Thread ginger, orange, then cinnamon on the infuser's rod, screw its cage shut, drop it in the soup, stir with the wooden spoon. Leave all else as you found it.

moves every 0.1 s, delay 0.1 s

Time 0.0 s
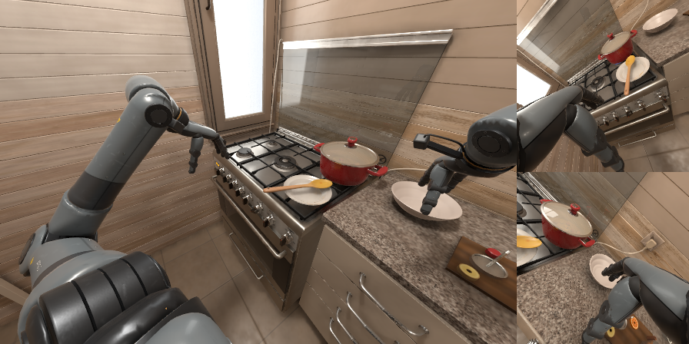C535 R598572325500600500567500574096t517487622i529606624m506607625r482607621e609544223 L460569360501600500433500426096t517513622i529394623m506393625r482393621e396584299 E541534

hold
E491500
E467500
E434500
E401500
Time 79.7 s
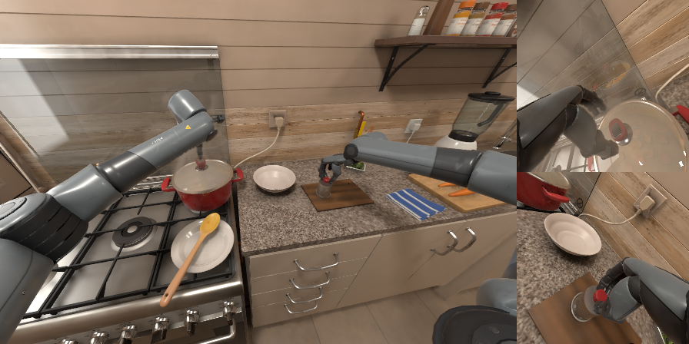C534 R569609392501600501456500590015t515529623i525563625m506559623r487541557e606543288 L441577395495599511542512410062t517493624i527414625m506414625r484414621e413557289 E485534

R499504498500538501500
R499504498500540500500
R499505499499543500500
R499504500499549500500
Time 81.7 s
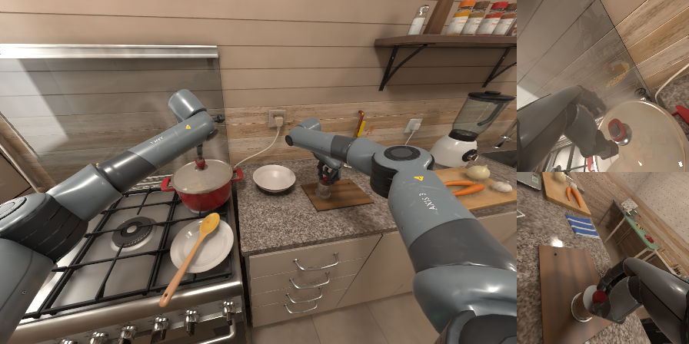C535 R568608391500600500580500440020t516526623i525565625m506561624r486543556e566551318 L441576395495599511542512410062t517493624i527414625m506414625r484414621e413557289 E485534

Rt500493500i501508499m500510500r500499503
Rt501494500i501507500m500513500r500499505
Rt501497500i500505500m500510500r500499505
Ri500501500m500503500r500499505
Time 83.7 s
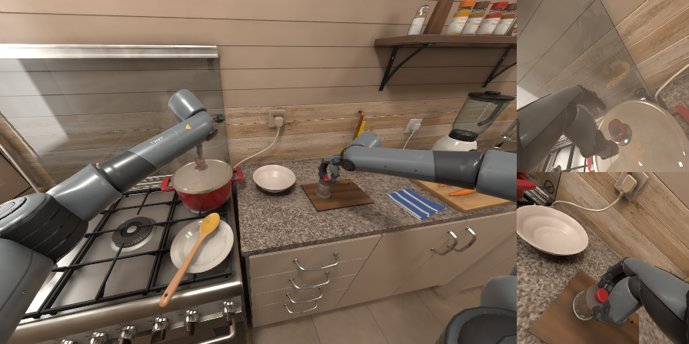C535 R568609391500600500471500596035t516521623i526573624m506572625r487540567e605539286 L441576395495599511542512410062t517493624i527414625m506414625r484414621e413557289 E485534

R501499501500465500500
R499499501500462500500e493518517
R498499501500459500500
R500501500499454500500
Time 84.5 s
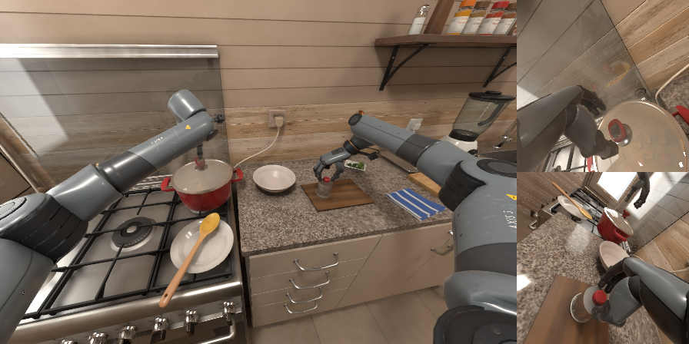C535 R568608392499600501401499514035t516521623i526573624m506572625r487540567e593551303 L441577394495599511542512410062t517493624i527414625m506414625r484414621e413557288 E485534

hold
hold
hold
hold
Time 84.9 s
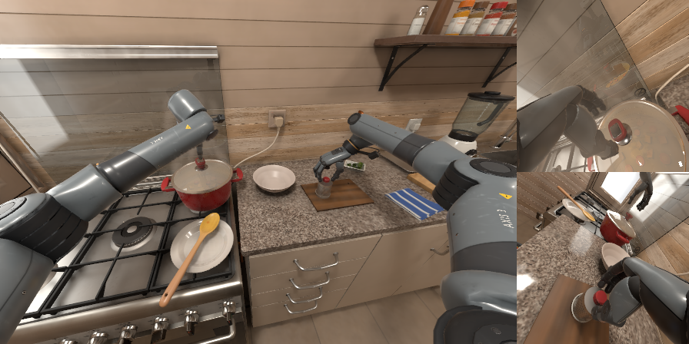C535 R568608392500600501401499512035t516521623i526573624m506572625r487540567e591551305 L440576395495599511542512410062t517493624i527414625m506414625r484414621e412557289 E485534

hold
R501500500
Rt500502500i500498500m500497500
Rt500504500i500496500m500495500
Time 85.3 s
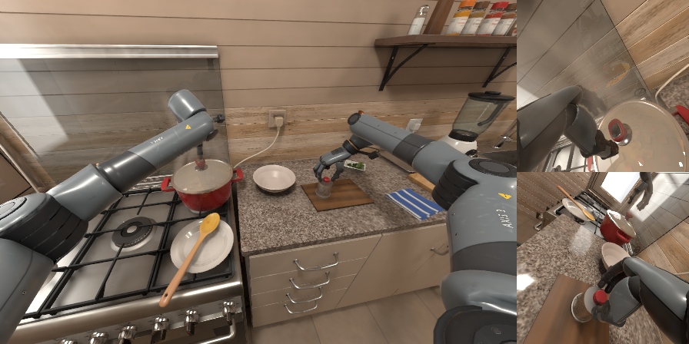C535 R568608392500600501401500512035t516521623i526573624m506572625r487540567e591551305 L441576395495599511542512410062t517493624i527414625m506414625r484414621e413557289 E485534

Ri500496500m500495500
Rt500504500i500496500m500495500
Rt500503500i500496500m500495500
Rt500503500i500496500m500495500
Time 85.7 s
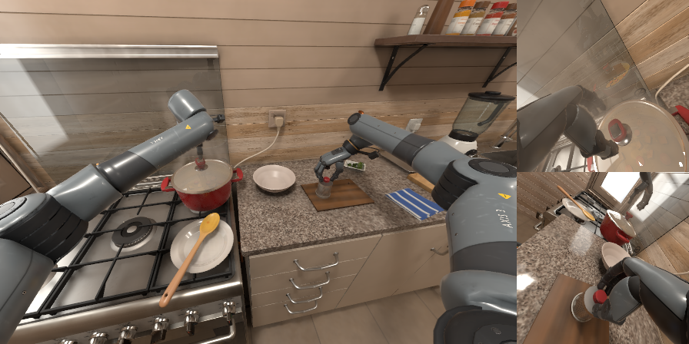C535 R568608392500600500401500512025t516526623i525568624m506566625r487540567e591551305 L441576395495599511542512410062t517493624i527414625m506414625r484414621e413557289 E485534

Rt500503500i500496500m500495500
Rt500501500i500498500m500494500
Rt501505499i500498499m500497498
Rt502518495i499492498m500493496r500500497
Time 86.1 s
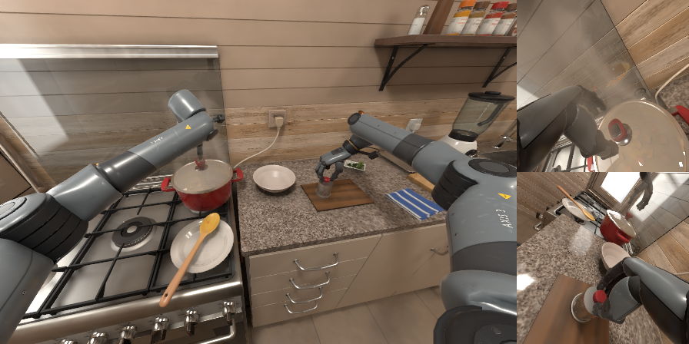C535 R568608392500600501401500512020t516526624i525565625m506561626r487540567e591551305 L441576395495599511542512410062t517493624i527414625m506414625r484414621e413557289 E485534

Rt503528490i499488496m500489494
Rt502521493i499490497m500491496r500500497
Rt502521493i499487496m500489495r500500497
R500502500t503521493r500500497
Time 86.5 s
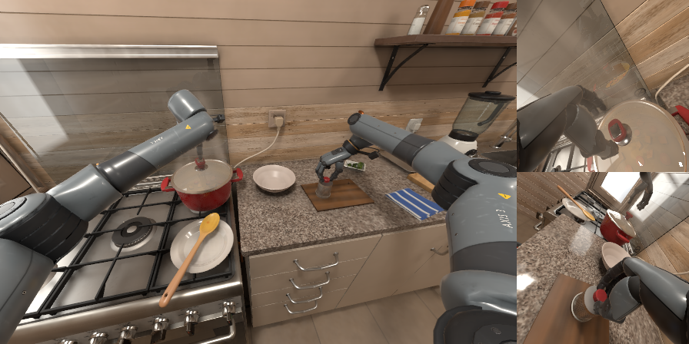C535 R568608392500600500401500512016t516530623i525565624m506561624r487540563e591551305 L440576395495599511542512410062t517493624i527414625m506414625r484414621e413557289 E485534

R500504500500503500500t503522493r500500497
R500504500500522500500t503524491i499486495m500489495r500500497
R501504499500542500500t504527490i499485495m500488495
R501504498500547500500t505530488i499484494m500487494r500501498e530478464
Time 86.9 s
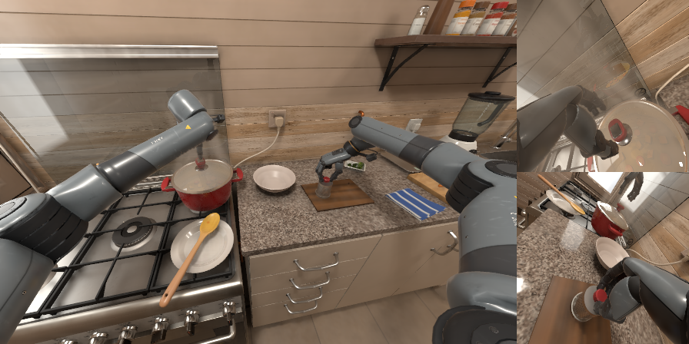C535 R569609392500600501406500534016t516530623i525564624m506560624r487540559e595550302 L441577395495599511542512410062t517493624i527414625m506414625r484414621e413557289 E485534

R501504498500543500500r500501498e519477471
R501505499499540500500e513485478
R500505499499537500500r500501499
R500504498500536500500
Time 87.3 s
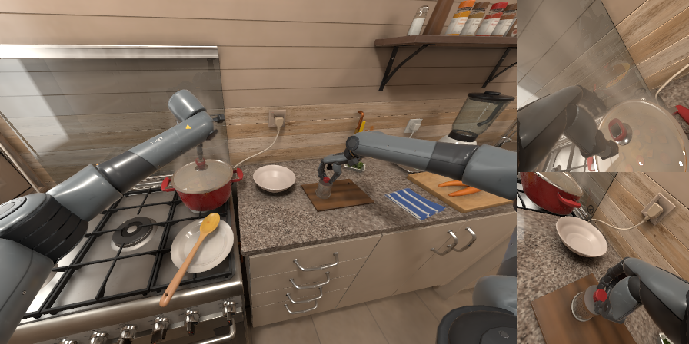C534 R569609392500600500445500584015t516530623i525564624m506559624r487541557e604542290 L441576395495599511542512410062t517493624i527414625m506414625r484414621e413557289 E485534

R500504498501535501500
R499504499501537501500
R499504499500538500500
R499504499499541500500
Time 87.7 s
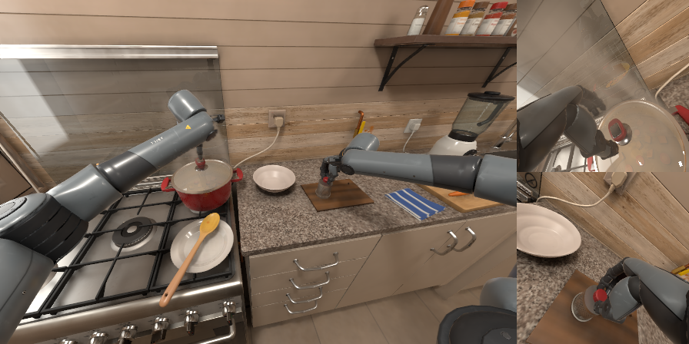C534 R569609392499600501496499600015t516530623i525564624m506560624r487542557e606541286 L441576395495599511542512410062t517493624i527414625m506414625r484414621e413557289 E485534

R499504499499548500500
R499504499500552500500e481505527
R499504500500554499500e475506532
R499504500499555499500e469507535
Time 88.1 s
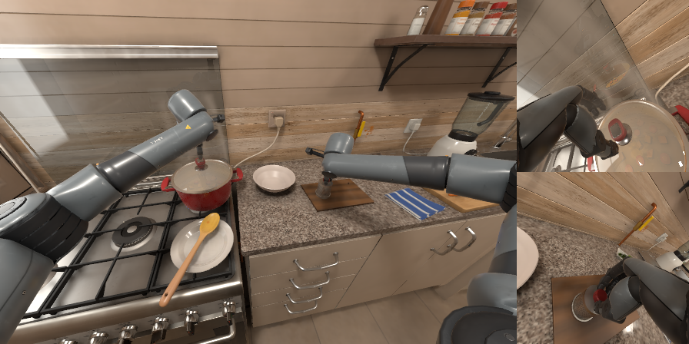C534 R568609392499600501564500577015t516530623i525564624m506559624r487542557e602543293 L440576395495599511542512410062t517493624i527414625m506414625r484414621e413557289 E485534

R499504500499554500500e464506535
R500504500499554500500e460507534
R500503501499554499500e457510531
R499503501498554499500
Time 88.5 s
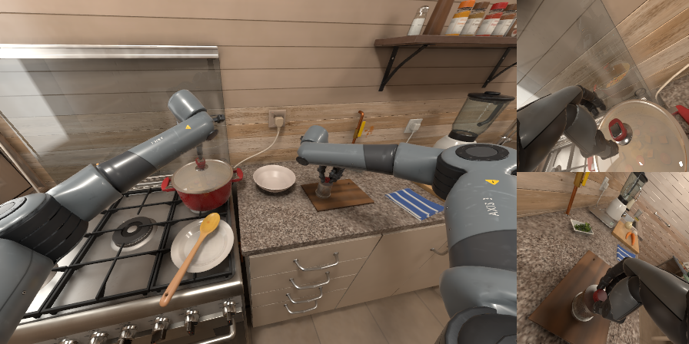C534 R568609392499600502600501507015t516530623i525564624m506559624r487542557e588545307 L441576395495599511542512410062t517493624i527414625m506414625r484414621e413557289 E485534

R499503501499552500500
R499502500499543500500e457511517
R499499499499523500500
R500497499t503519494i499490497m500493497
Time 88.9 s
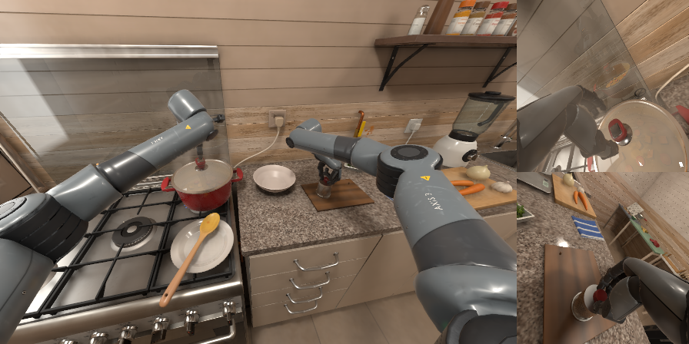C535 R568609392500600501582501442015t516530623i525564624m506559624r487542557e569551318 L441576395495599511542512410062t517493624i527414625m506414625r484414621e413557289 E485534

R501497499500501500500t500503499i500498499m500499499e498496501
Rt500499500i500501500m500501500
Rt500499500i500501500m500501500
Rt500499500i500502500m500501500
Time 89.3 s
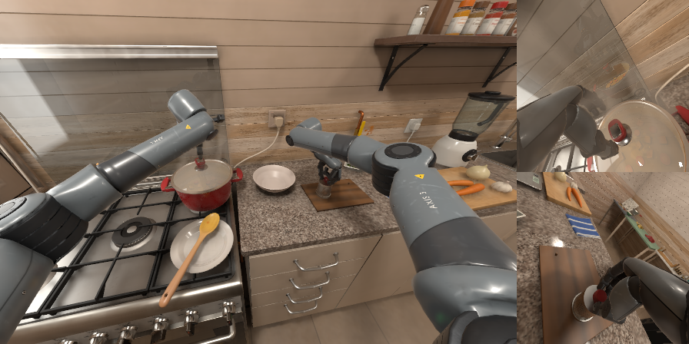C535 R568608391499600501580501440019t516528623i525566624m506561624r487542557e566550318 L440576395495599511542512410062t517493624i527414625m506414625r484414621e412557289 E485534

Rt500498500i500502500m500502500
Rt500493500i501508500m500510500r500499503
Rm500511500r500499505
Rt501496500i500504500m500507500r500499505
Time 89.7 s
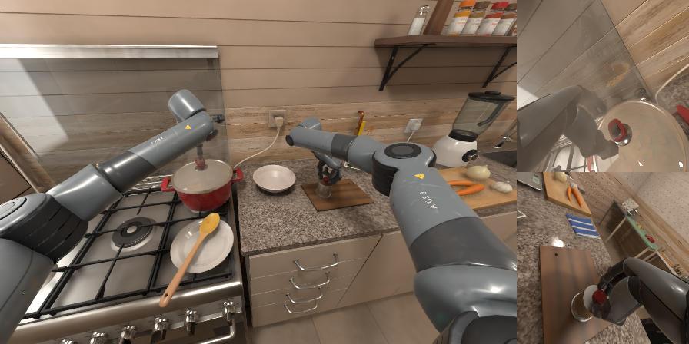C535 R568608391500600501580501440030t516523623i526571624m506568624r487541559e566550318 L441576395495599511542512410062t517493624i527414625m506414625r484414621e413557289 E485534

Ri500499500r500499506
R500500500500493500500i500499500e506493497
R500500500500474500500r500500503e523482489
R501500499500458500500
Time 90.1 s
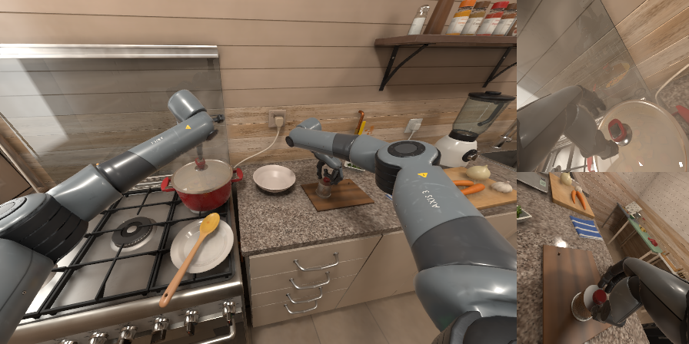C535 R568608392500600501586501448035t517521623i526572624m506572624r487540565e567549318 L441577395495599511542512410062t517493624i527414625m506414625r484414621e413557289 E485534

R502500497500450500500r500500501
R501500498500448500500
R500500499500446500500
R500501500500447501500
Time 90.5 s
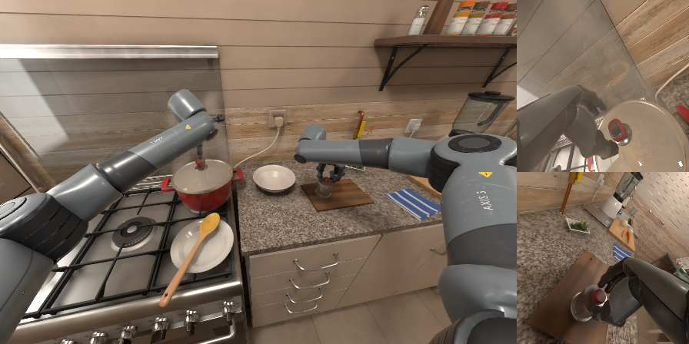C535 R568608391500600500598500522035t517521623i526573624m506572624r487540566e584542309 L441576395495599511542512410062t517493624i527414625m506414625r484414621e413557289 E485534

R501501500501447501500
R501499500501446501500e531495466
R501499500500447501500
R501499501501449501500
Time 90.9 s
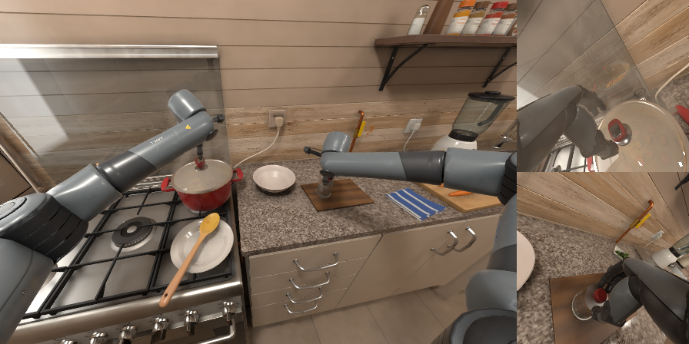C535 R568608391500600500551500586035t517521623i526573624m506572624r487540566e600540294 L440576395495599511542512410062t517493624i527414625m506414625r484414621e413557289 E485534

R501500501501454501500
R501500501501459501500
R501500502500463501500
R501499502500465500500
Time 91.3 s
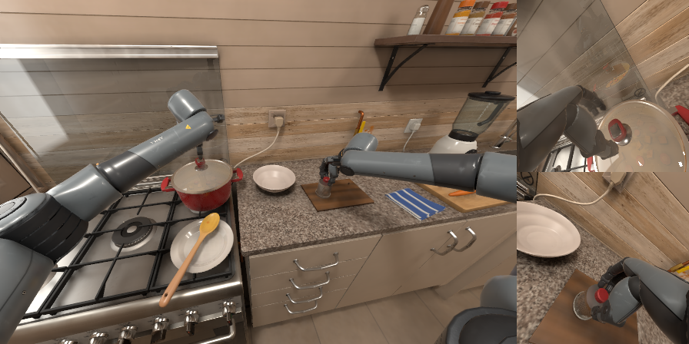C535 R569609391500600500485500599035t517521623i526573624m506572624r487540566e605539286 L441576395495599511542512410062t517493624i527414625m506414625r484414621e413557289 E485534

R500499502500466500500
R500499502500465500500
R500499501500462500500e492513516
R500499501500459501500
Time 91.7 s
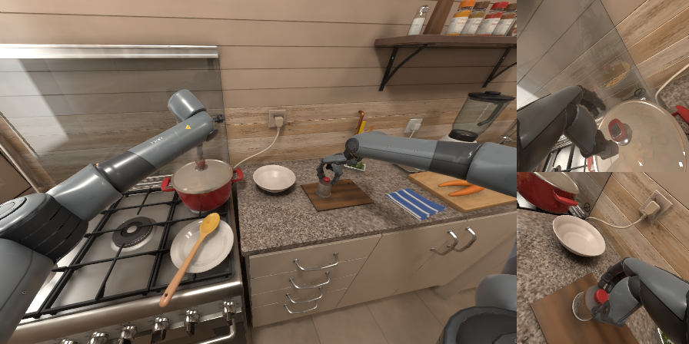C535 R569608392501600501437500578035t517521623i526573624m506572624r487540566e604540289 L441576395495599511542512410062t517493624i527414625m506414625r484414621e413557289 E485534

R500500501499455501500
R499499501500451500500
R498500500500461500500
R499501499499481500500
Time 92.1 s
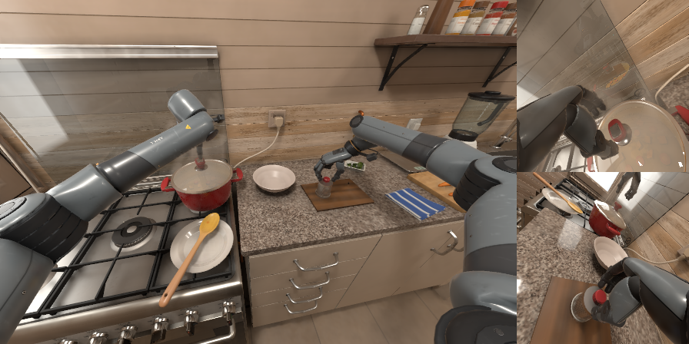C535 R568608392499600502402499521035t517521623i526573624m506572624r487540566e595548301 L440576395495599511542512410062t517493624i527414625m506414625r484414621e412557289 E485534

R500500499499494499500
hold
hold
R501500500500501500500
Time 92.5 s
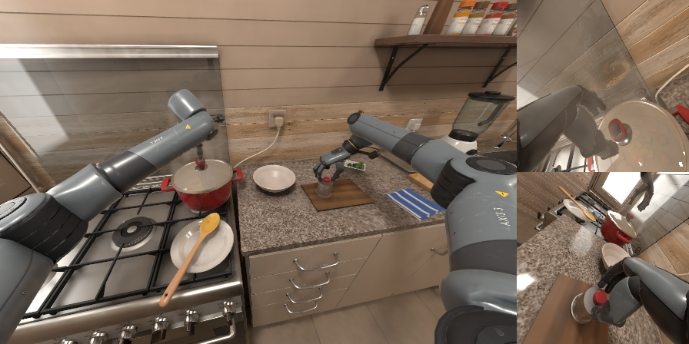C535 R568608392500600501401500511035t517521623i526573624m506572624r487540566e590551306 L440576395495599511542512410062t517493624i527414625m506414625r484414621e413557289 E485534

hold
hold
Rt500504500i500496500m500496500
hold
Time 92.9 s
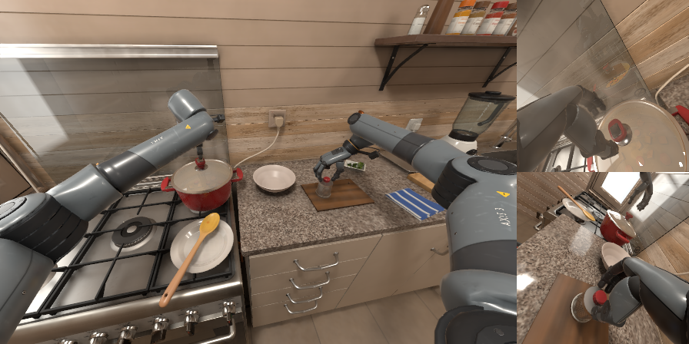C535 R568608392500600501401500512035t517521623i526572624m506572624r487540566e591550305 L441576395495599511542512410062t517493624i527414625m506414625r484414621e413557289 E485534

Rt500504500i500496500m500496500
Rt500503500i500496500m500496500
Rt500503500i500496500m500496500
Rt500503500i500496500m500496500
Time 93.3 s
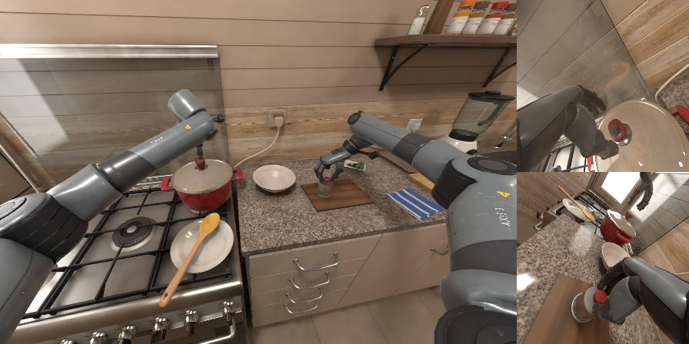C535 R568608392500600501401500512024t517526623i525567624m506567624r487540566e591550305 L441576395495599511542512410062t517493624i527414625m506414625r484414621e413557289 E485534

Rt500503500i500496500m500496500
Rt500498500i500501500m500496500
Rm500498500
Rt501513497i500494498m500496498r500500499
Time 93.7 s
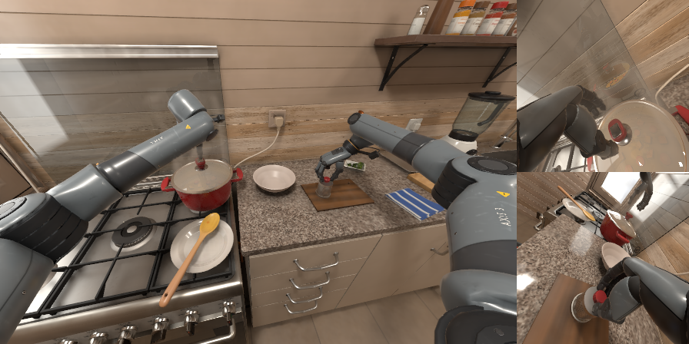C535 R568608392500600501401500512022t517525623i525565625m506563625r487540566e591550306 L441576395495599511542512410062t517493624i527414625m506414625r484414621e413557289 E485534

Rt502523494i499489497m500491496r500500497
Rt501515496i499493498m500494497
R500501500t502515496i499491498m500493497r500500497
R499504500t502518494i499489497m500491496r500500497
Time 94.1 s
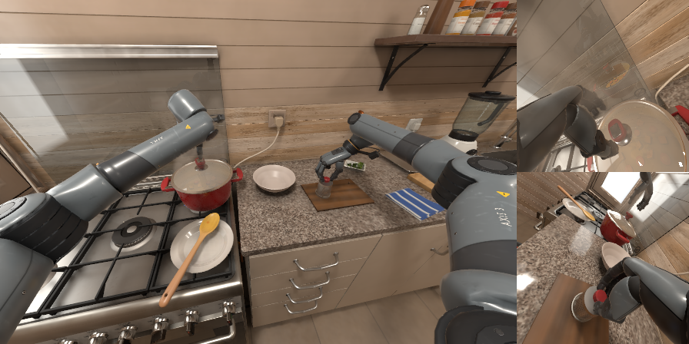C535 R568608392500600501401500512017t516529623i525564624m506562624r487540564e590551305 L440576395495599511542512410062t517493624i527414625m506414625r484414621e413557289 E485534

R500505500500514500500t503520494r500500497
R500504499499536500500t503523492i499488496m500490496r500500497
R501504498499546500500t504526490i499486495m500489495r500500497
R502505498500545500500t504529489i499485495m500488495e524479468
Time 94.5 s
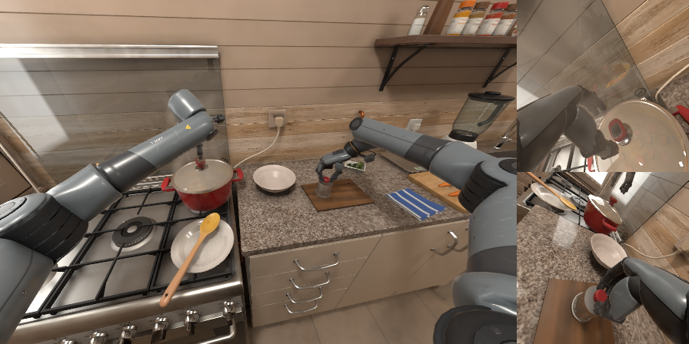C535 R569609392500600500411500545016t516529623i525564624m506561623r487540560e597548300 L441576395495599511542512410062t517493624i527414625m506414625r484414621e413557289 E485534

R501505498500541500500t505528489m500488494r500501498e515480475
R501505499500539500500i499484494
R500505499500536500500r500501499
R500505498500535501500
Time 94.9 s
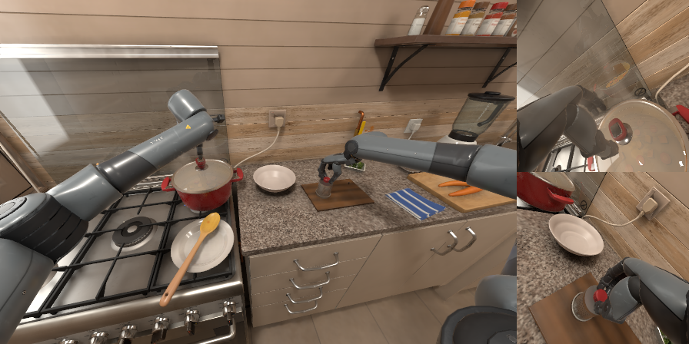C534 R569609392501600500452500588016t516530623i525564624m506560623r487541558e605541289 L441576395495599511542512410062t517493624i527414625m506414625r484414621e413557289 E485534

R500504498500536501500i499484495m500489495r500501499
R499504499500538500500
R499504499500542500500
R499504499500547500500
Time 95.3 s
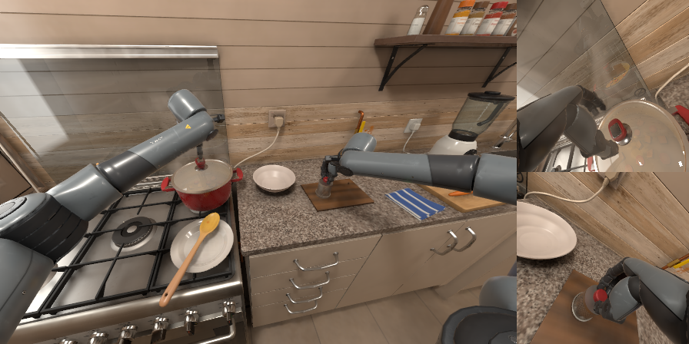C534 R569609392499600500506500600016t516530623i525564624m506560623r487542557e606540286 L441576395495599511542512410062t517493624i527414625m506414625r484414621e413557289 E485534

R499504500500551500500
R500504500499554499500e476503531
R500504500499554499500
R499504500499554499500
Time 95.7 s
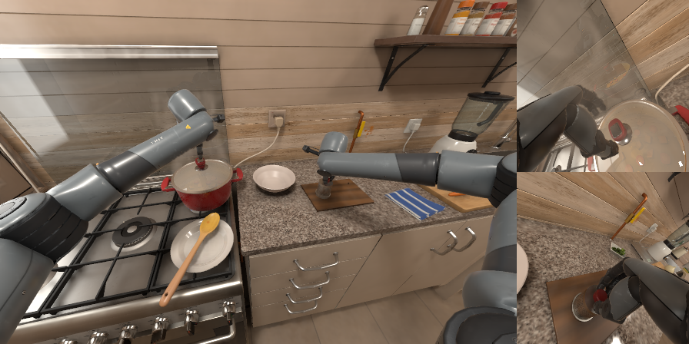C534 R569609392499600501573500568016t516530623i525564624m506560623r486542557e599542296 L441576395495599511542512410062t517493624i527414625m506414625r484414621e413557289 E485534

R499504500499555500500e461507534
R500503500499554500500e458508532
R499503500499554499500
R499503500499553500500
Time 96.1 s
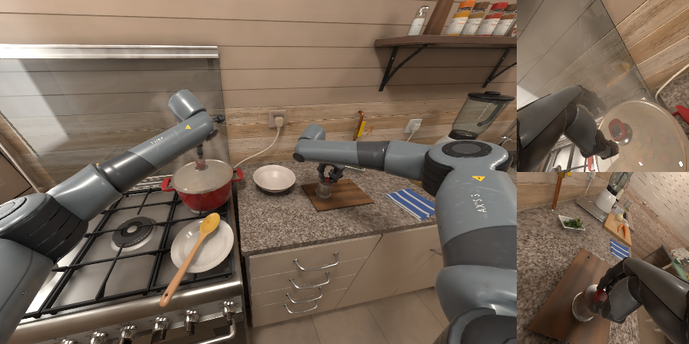C534 R568609392499600502600501493016t516530623i525564624m506560623r486542557e584545310 L441576395495599511542512410062t517493624i527414625m506414625r484414621e413557289 E485534

R499502500499548500500e453515522
R499500500499530500500
R500497499t504522493i499487496m500492497
R500497499500502500500t501507498i500495499m500497499
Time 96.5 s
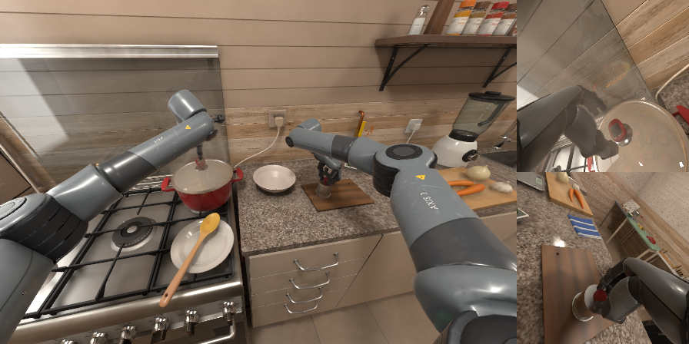C535 R568609391500600501581501441016t516530623i525564624m506560623r486542557e567550318 L441577395495599511542512410062t517493624i527414625m506414625r484414621e413557289 E485534

Rt500499500i500501500m500500499
Rt500499500m500501500
Rt500499500i500502500m500502500
Rt500499500i500502500m500502500
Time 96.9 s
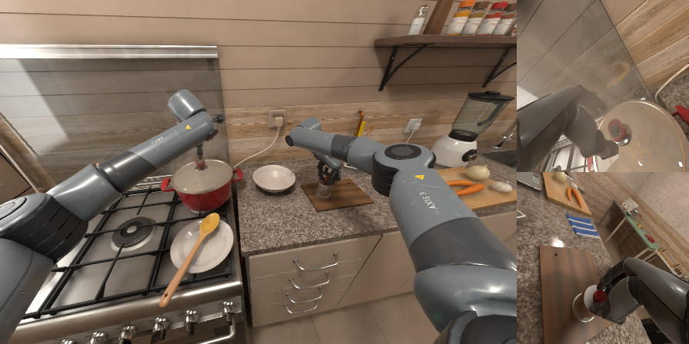C535 R568608391500600501580501440020t516527623i525566625m506562624r486542557e566550318 L441576395495599511542512410062t517493624i527414625m506414625r484414621e413557289 E485534

Rt500495500i501506500m500506500r500499502
Rt500494500i501507500m500509500r500499505
Rt501495500i500504500m500507501r500498506
Rm500504501r500499506
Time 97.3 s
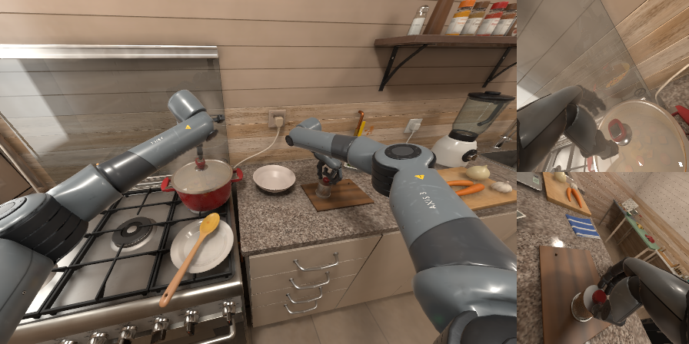C535 R568608391500600501580501440032t516522623i526572625m506570624r487541560e566550318 L441576395495599511542512410062t517493624i527414625m506414625r484414621e413557289 E485534

R500500500500497500500r500499505e501494499
R501500500500480500500e517483492
R501499499500461500500r500500502
R502500497500452500500e541479479
